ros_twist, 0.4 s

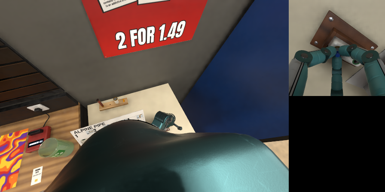R 226 -237 70, 2 6 -100, -2 100 6, 7, tips 0 -10 152, 11 6 153, -11 6 153. Base. Camera 91 -25 856, 46 -19 -87, -38 -93 0

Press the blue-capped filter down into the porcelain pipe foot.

twist: {linear: {x: 0.000, y: 0.000, z: 0.010}, angular: {x: 0.00, y: 0.00, z: 0.00}}
gripper: {position: 0.032}
thumb: {thumb_x: 0.000, thumb_y: -0.040, thumb_z: 0.002}
index: {index_x: 0.030, index_y: 0.018, index_z: 0.001}
middle: {middle_x: -0.030, middle_y: 0.015, middle_z: 0.000}
cmd_vel: {linear: {x: 0.000, y: 0.000}, angular: {z: 0.000}}
